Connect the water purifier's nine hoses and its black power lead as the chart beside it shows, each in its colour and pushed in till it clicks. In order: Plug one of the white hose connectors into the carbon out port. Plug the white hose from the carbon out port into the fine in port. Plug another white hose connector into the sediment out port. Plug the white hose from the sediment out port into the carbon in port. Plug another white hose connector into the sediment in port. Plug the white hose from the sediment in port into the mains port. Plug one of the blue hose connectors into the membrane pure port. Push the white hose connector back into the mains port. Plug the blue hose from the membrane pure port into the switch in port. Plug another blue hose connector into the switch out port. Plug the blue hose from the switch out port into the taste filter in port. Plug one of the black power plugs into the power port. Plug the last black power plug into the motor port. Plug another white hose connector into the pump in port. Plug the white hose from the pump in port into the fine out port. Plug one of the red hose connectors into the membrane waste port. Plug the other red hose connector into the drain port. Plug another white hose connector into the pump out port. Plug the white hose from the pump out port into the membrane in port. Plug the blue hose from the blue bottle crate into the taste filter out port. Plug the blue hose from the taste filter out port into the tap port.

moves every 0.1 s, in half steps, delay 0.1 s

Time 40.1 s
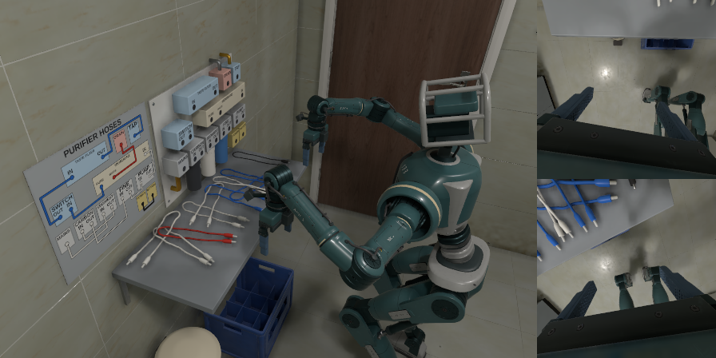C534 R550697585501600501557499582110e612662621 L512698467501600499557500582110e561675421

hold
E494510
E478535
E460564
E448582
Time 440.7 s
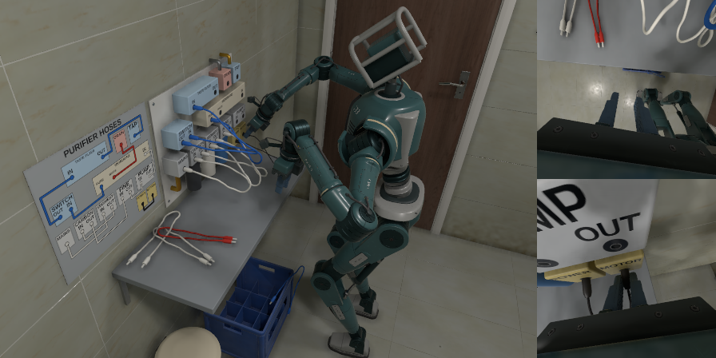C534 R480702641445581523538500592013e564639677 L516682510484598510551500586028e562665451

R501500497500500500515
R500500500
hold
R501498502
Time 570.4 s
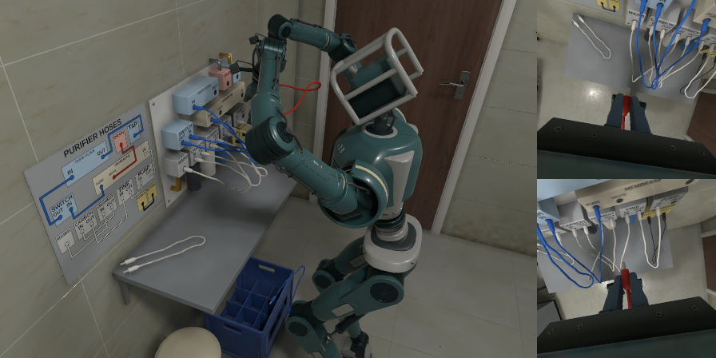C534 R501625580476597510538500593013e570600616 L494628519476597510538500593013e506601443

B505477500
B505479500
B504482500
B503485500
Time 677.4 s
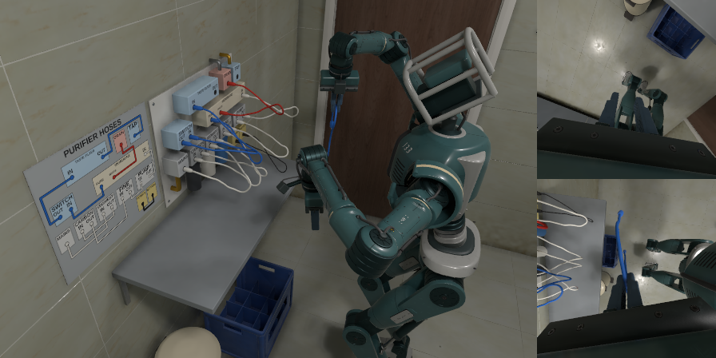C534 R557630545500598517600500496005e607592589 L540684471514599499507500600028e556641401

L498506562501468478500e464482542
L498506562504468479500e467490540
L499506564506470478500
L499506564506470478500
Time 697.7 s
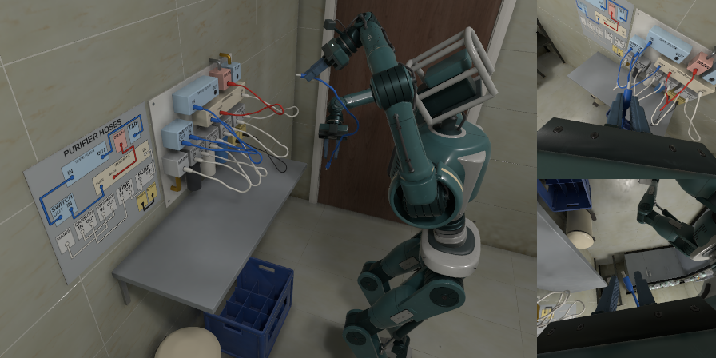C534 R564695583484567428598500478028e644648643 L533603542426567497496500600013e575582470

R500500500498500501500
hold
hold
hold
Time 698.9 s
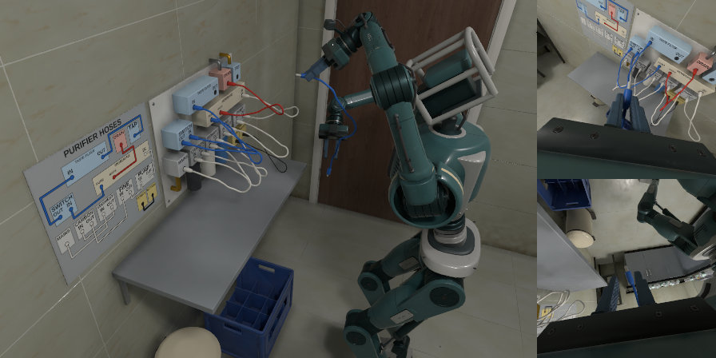C534 R564695583484567427598500478028e644648643 L533603542426567497496500600013e575582470

hold
hold
hold
hold
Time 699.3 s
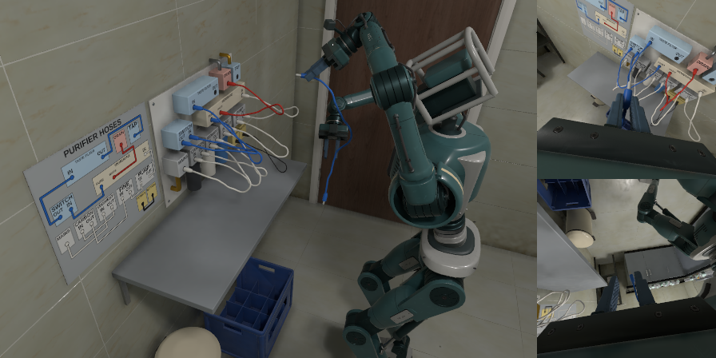C534 R564695583484567427598500478028e644648643 L533603542426567497496500600013e575582470

hold
hold
hold
hold
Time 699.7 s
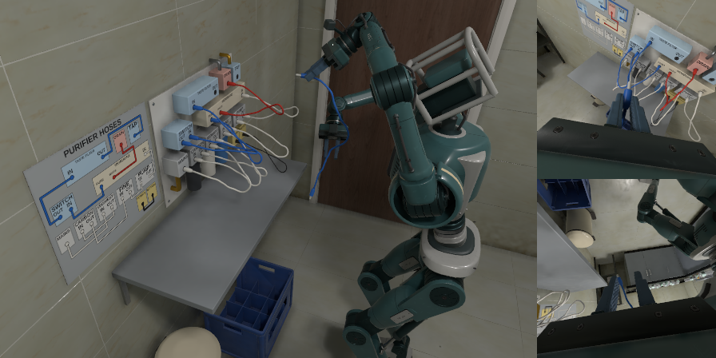C534 R564695583484567427598500478028e644648643 L533603542426567497496500600013e575582470

hold
hold
hold
hold
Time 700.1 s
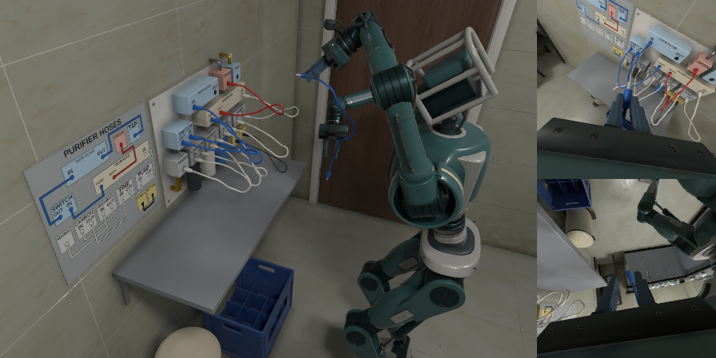C534 R564695583484567427598500478028e644648643 L533603542426567497496500600013e575582470

hold
hold
hold
hold
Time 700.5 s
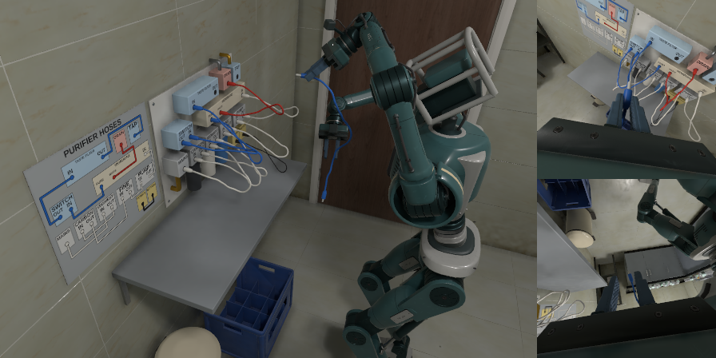C534 R564695583484567427598500478028e644648643 L533603542426567497496500600013e575582470

hold
hold
hold
hold
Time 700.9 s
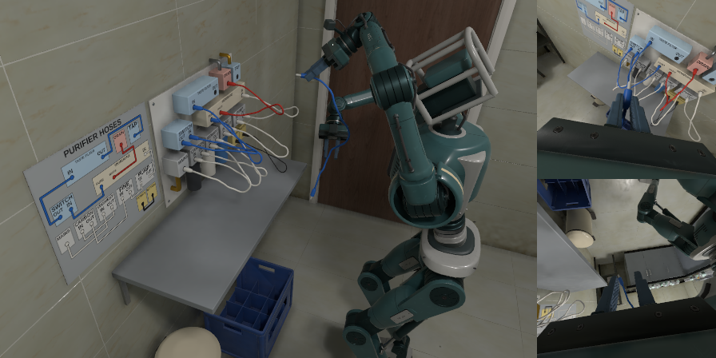C534 R564695583484567427598500478028e644648643 L533603542426567497496500600013e575582470

hold
hold
hold
hold
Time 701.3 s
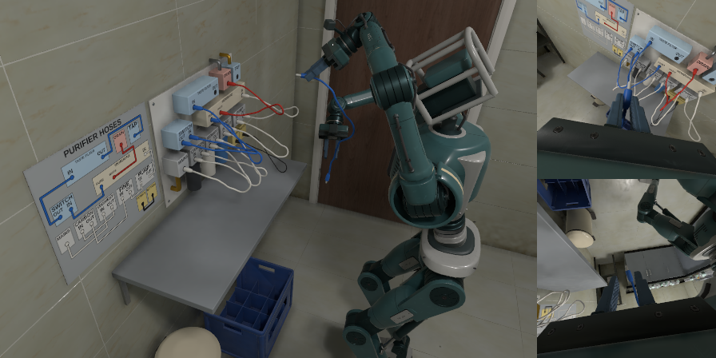C534 R564695583484567427598500478028e644648643 L533603542426567497496500600013e575582470

hold
hold
hold
hold
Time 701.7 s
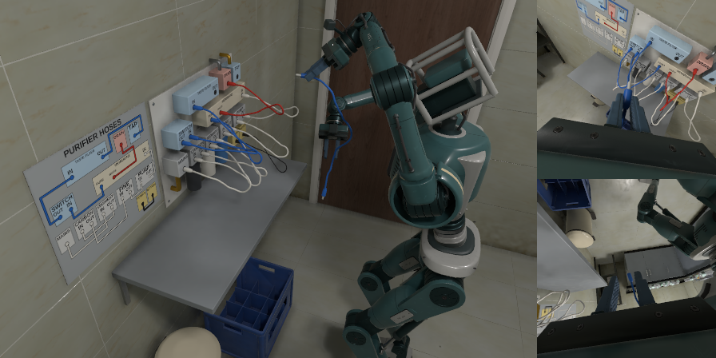C534 R564695583484567427598500478028e644648643 L533603542426567497496500600013e575582470

hold
hold
hold
hold
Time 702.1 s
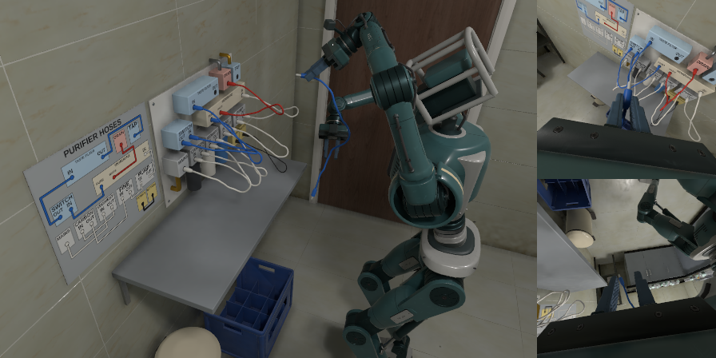C534 R564695583484567427598500478028e644648643 L533603542426567497496500600013e575582470

hold
hold
hold
hold
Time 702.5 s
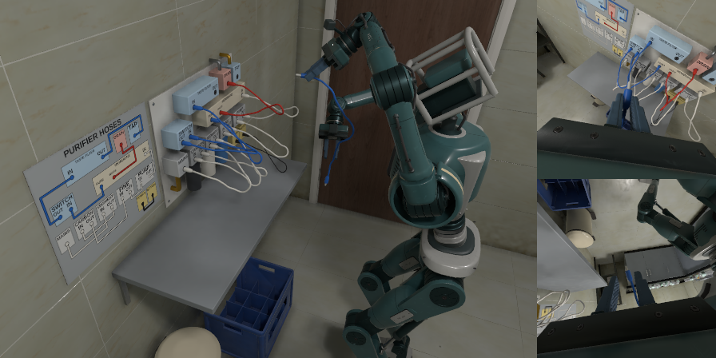C534 R564695583484567427598500478028e644648643 L533603542426567497496500600013e575582470

hold
hold
hold
hold
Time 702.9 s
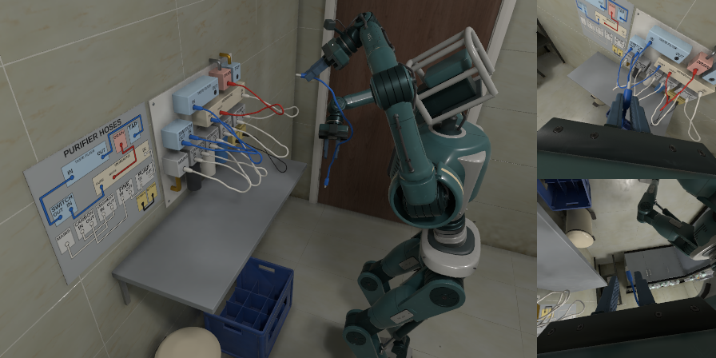C534 R564695583484567427598500478028e644648643 L533603542426567497496500600013e575582470

hold
hold
hold
hold
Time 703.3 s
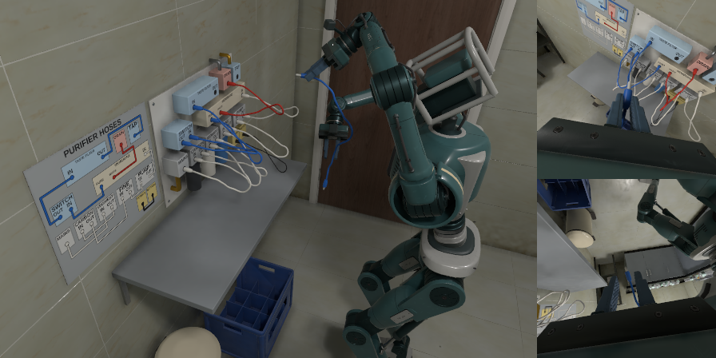C534 R564695583484567427598500478028e644648643 L533603542426567497496500600013e575582470

hold
hold
hold
hold
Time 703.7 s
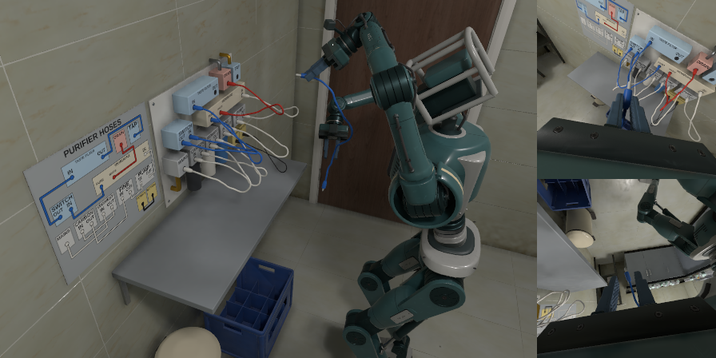C534 R564695583484567427598500478028e644648643 L533603542426567497496500600013e575582470

hold
hold
hold
hold
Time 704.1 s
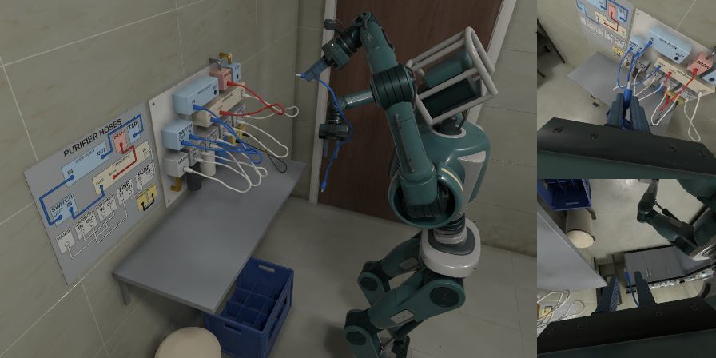C534 R564695583484567427598500478028e644648643 L533603542426567497496500600013e575582470

hold
hold
hold
hold
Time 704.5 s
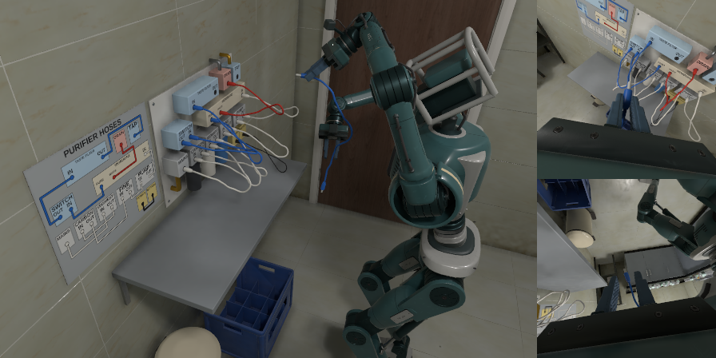C534 R564695583484567427598500478028e644648643 L533603542426567497496500600013e575582470

hold
hold
hold
hold
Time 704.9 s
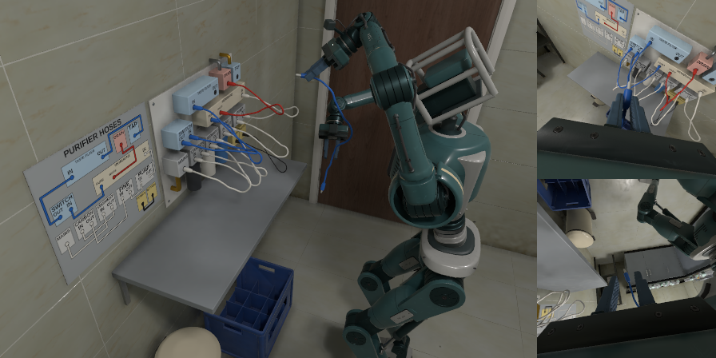C534 R564695583484567427598500478028e644648643 L533603542426567497496500600013e575582470

hold
hold
hold
hold
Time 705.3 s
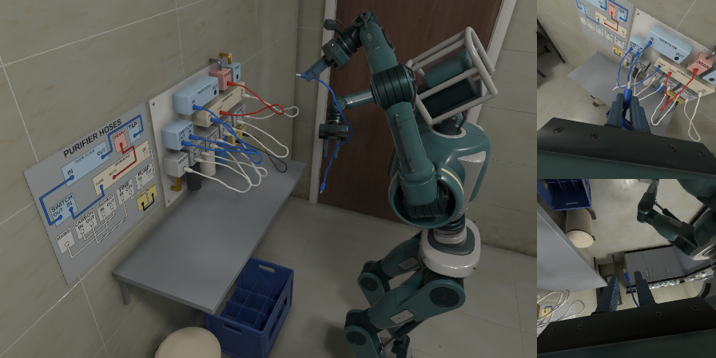C534 R564695583484567427598500478028e644648643 L533603542426567497496500600013e575582470

hold
hold
hold
R499500498
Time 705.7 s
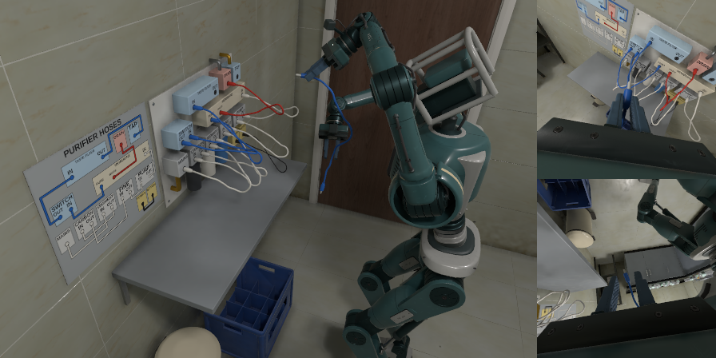C534 R564695583484567427598500478028e644648643 L533603542426567497496500600013e575582470

R494508487499500503500
R491518473499500507500
R485528461497500512500
R480534450496500517500
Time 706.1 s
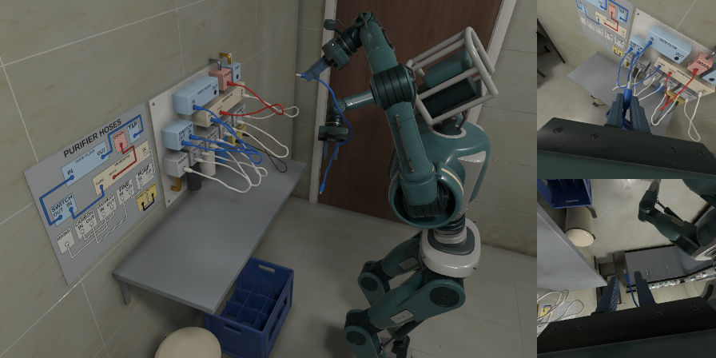C534 R563697580483566427598502479028e643649643 L533603542426567497496500600013e575582470

R480534443496500517500
R482530443496500515500
R485518450496500511500e471504497
R490508463e476496495
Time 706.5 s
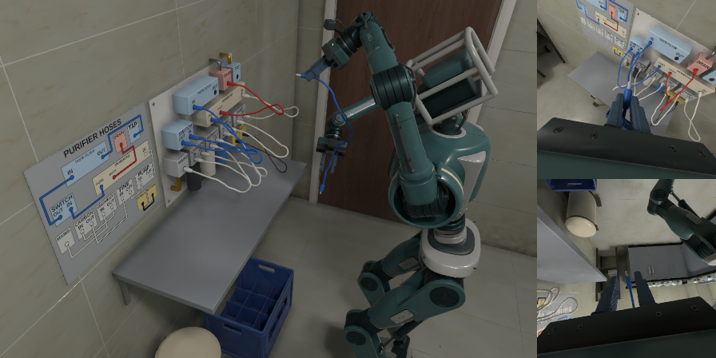C534 R559704569476561425597512479028e638653642 L532603542426567497496500600013e575582470

R495500478
R497500488
hold
hold
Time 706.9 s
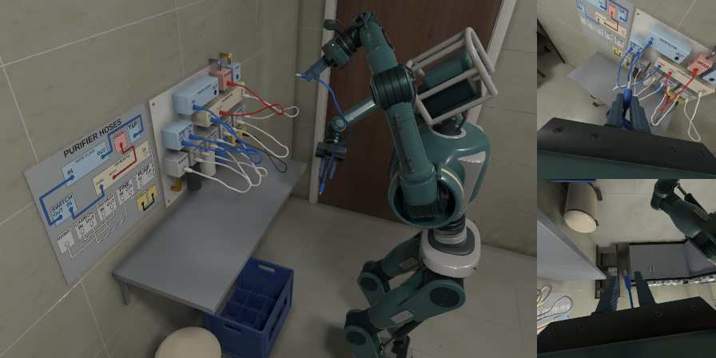C534 R557705563474560424597514478028e634652641 L533603542426567497496500600013e575582470

hold
R494500487501500502500
R490502472
R484502459502500504500
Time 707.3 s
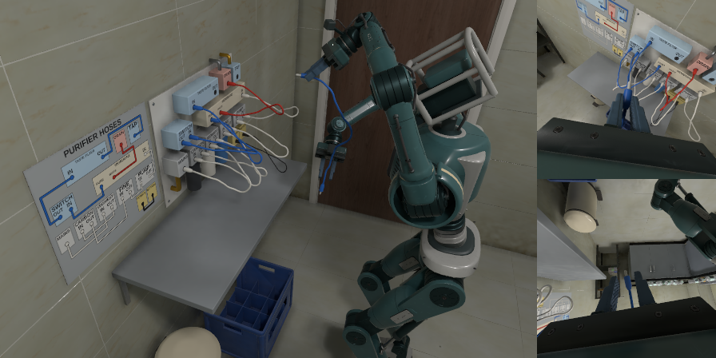C534 R557705562474560424597515478028e633652641 L533603542426567497496501600013e575582470

R484500457
R489500464501500502500
R493500473
R495500483
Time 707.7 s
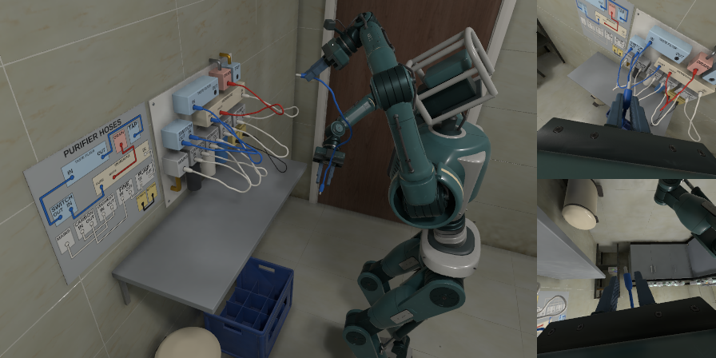C534 R554705553473560425596516479028e624651638 L532603542426567497496500600013e575582470

R496500491
hold
hold
hold
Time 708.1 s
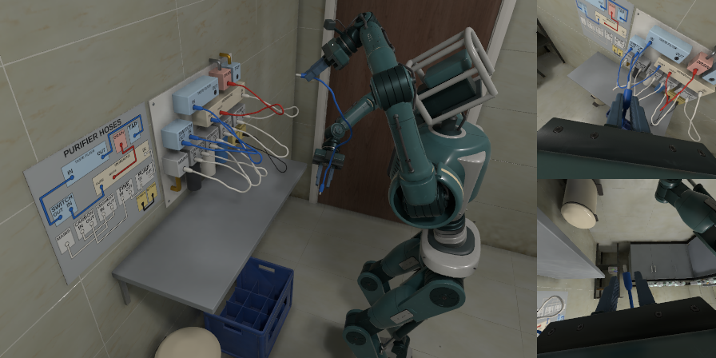C534 R553705551473560425596517479028e623651638 L533603542426567497496500600013e575582470

R498498490499500503500
R496498480
R495500478498500501500
R495500483
R498500490
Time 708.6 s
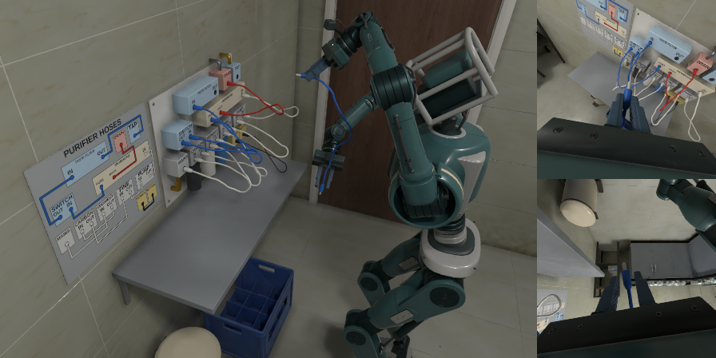C534 R552705547472559424596517478028e620651637 L532603542426567497496500600013e575582470

hold
hold
R500500500500500500472
hold
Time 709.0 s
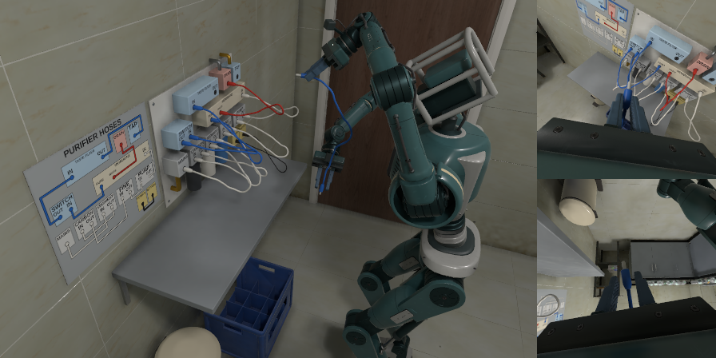C534 R552705546472559424596517478024e620651637 L533603542426567497496500600013e575582470

hold
hold
hold
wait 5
R500490504506496498500 L497506493500504496500
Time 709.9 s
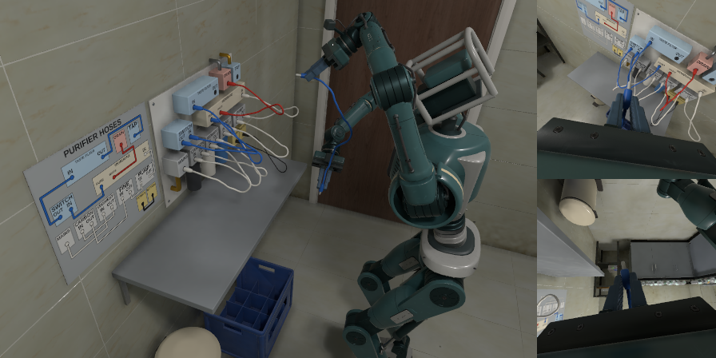C534 R552705546472559424596517478013e620651637 L533603542426567497496500600013e575582470

R501478508509490496500 L494514485501510491500
R500466511515486496500e491462495 L489522474500516485500
R502456514520482496500e487452490 L485528471499520478500
R502448519524478494500e483448486 L485534465498522475500
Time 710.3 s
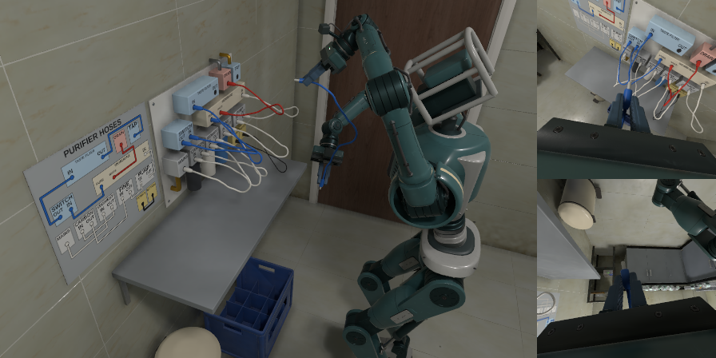C534 R552699548479566428598516487013e619647636 L531607538432573503505501600013e571583464

R501444522524476494500e482452484 L483538461497524473500
R501442522526476495500e481450480 L483538460495526474500
R501442522527476497500e479450476 L482536458495526474500
R501440522526474500500e483450477 L485534461494522476500
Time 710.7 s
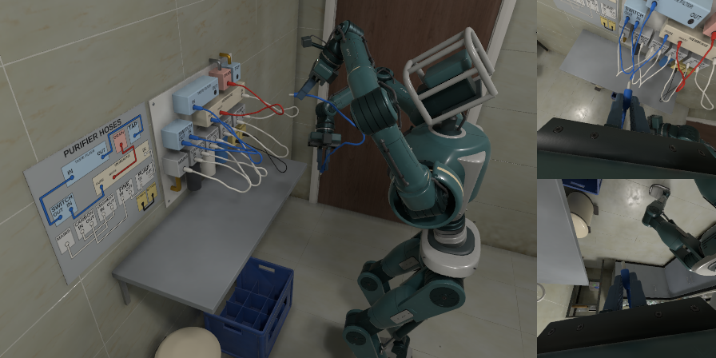C534 R553687553493579439599514507013e615636633 L528615530449585512523500597013e562589453

R499442522527474502500 L488530466493520479500
R500442524527474502500 L491524473493516483500
R500440524527474502500 L493518479494512487500
R499440522526474504500 L497508488
